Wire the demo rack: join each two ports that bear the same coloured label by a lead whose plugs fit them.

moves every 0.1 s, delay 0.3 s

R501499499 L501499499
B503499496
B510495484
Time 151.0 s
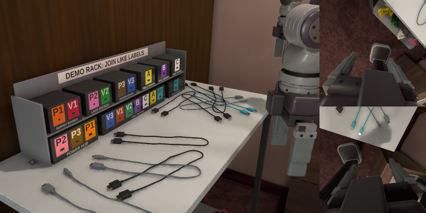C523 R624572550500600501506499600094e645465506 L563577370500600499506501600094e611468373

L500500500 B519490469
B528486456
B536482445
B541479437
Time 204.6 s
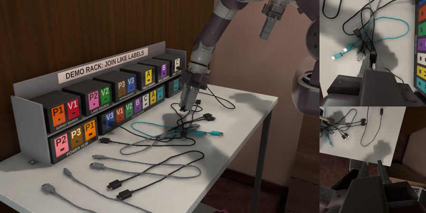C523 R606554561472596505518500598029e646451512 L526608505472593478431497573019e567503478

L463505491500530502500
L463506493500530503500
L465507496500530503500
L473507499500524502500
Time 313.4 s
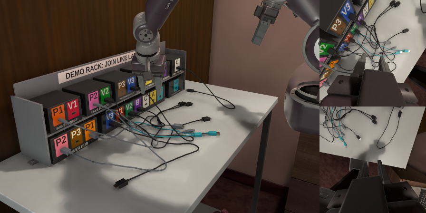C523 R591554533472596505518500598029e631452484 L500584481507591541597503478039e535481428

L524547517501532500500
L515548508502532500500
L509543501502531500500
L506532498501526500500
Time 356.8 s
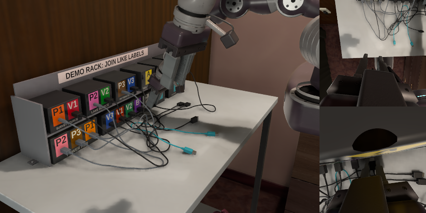C523 R494616533464591522552500585019e564517501 L512554408479595521569500573030e574451393

R490499507501500502500
R488499508
R489498507 L500500501
R490499507
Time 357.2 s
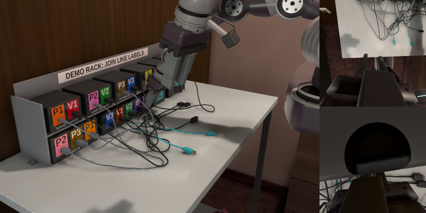C523 R493616534465591522552500585019e563520502 L512554407478595521569500573030e574451393

R495499504
R501499500501500502500
R502499499500500501500
hold
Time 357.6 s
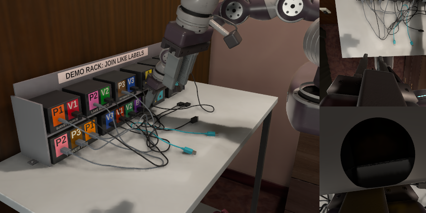C523 R492616535465591522552500585019e563522502 L513554407478595521569500573030e574451393

hold
R501499500500500500513
hold
hold
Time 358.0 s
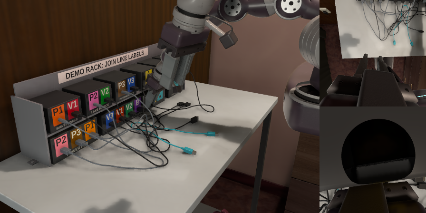C523 R492616535464590522552500585019e563519502 L511554408479596521569500573030e574451394

hold
R502498499500501500500
R506492498499504499500
R510485496497507499500
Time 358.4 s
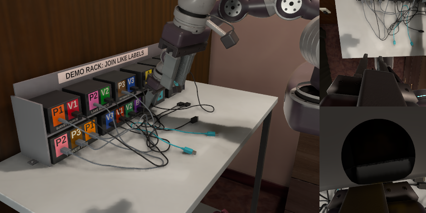C523 R492616535464591522552500585032e563519502 L512554408479595521569500573030e574451393

R516483492495515498500
R522484490494523496500
R526488493494527495500
R529493498494528494500
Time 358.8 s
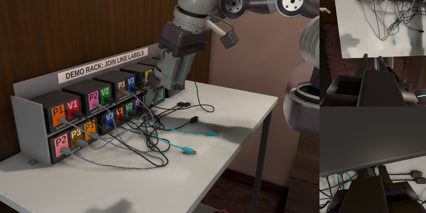C523 R494613534466591522557501582032e564515501 L512554408479595521569500573030e574451393

R528497509496530495500
R526500519498533497500
R524501524500534499500
R522502525502534499500
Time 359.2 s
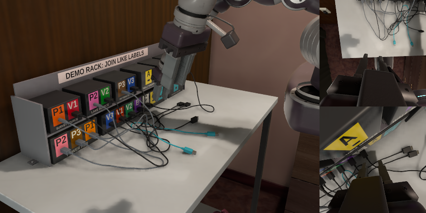C523 R505608531481595524584503555032e565508499 L512554408479595521569500573030e574451393

R520504525503534500500
R519507524505533501500
R519509523506533501500
R518510520507533501500
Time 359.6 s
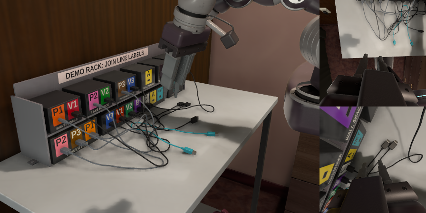C523 R514608540495596528599502513032e566510503 L512554408479595521569500573030e574451393

R514509515508531502500
R510506509509526503500
R506503504506516502500
R503501501503506500500
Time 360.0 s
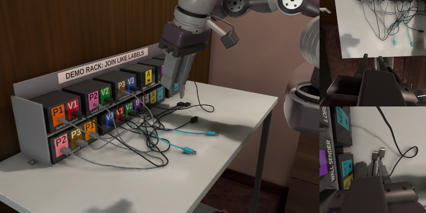C523 R522612551512593534590505456032e566518507 L512554408479595521569500573030e574451393

R501500500501501500500
hold
hold
hold
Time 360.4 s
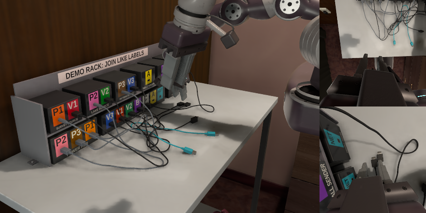C523 R525614554519591538575512435032e566523507 L512554408479595521569500573030e575451393

R497504497500500502496
R492509494499500504500
R491512493499500503500
R493511494500500502500
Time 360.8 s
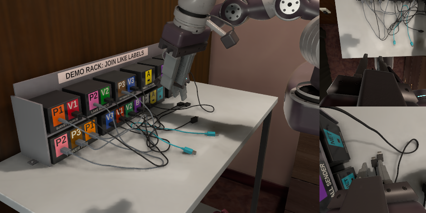C523 R525615554518591538575512435030e566523507 L512554408479595521569500573030e574451393

R497508496
R500505499
R502503499
R504501499501500499500
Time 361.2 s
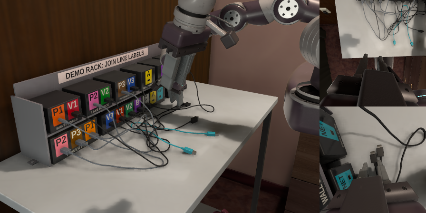C523 R521620551515592537574514435028e565528506 L512554408479595521569500573030e574451393

R506500502
R507500505501501498500
R507500506500501498500
R507500506499500498500
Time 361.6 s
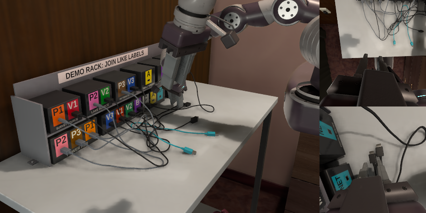C523 R522621551516591538575514435028e564530505 L512554408479595521569500573030e575451393

R505499505
R503499503
R502499501
hold
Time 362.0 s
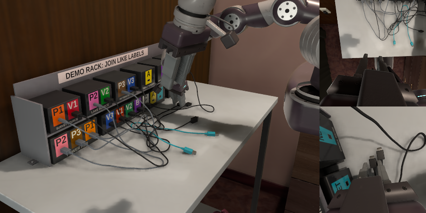C523 R524622554519591538575512434028e565531507 L512554408479595521569500573030e574451393

hold
R501499500500500500472
hold
hold
hold
